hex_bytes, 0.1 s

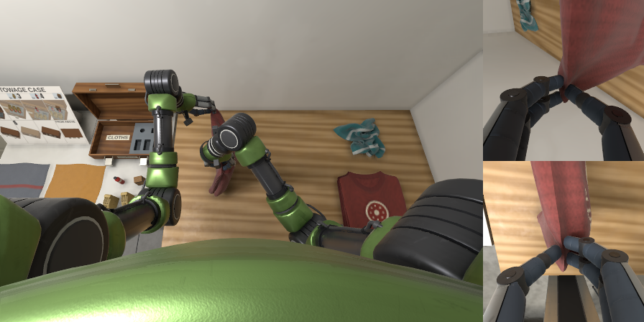R -67 693 266, 6 100 5, 99 -6 14, 1, tips 0 -10 147, 12 8 147, -12 8 148. L -115 693 488, 70 67 25, -68 73 -3, 0, tips 0 9 145, 12 -7 147, -12 -6 147. Base. Head 0 68. Camera 1021, 0 93 37, 100 0 0

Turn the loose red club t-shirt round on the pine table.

8308427EC7678657E3FFF8008008008008008008008008007D67E27EF82B7BB7D0FF6800800800800800800800800800800800800800800
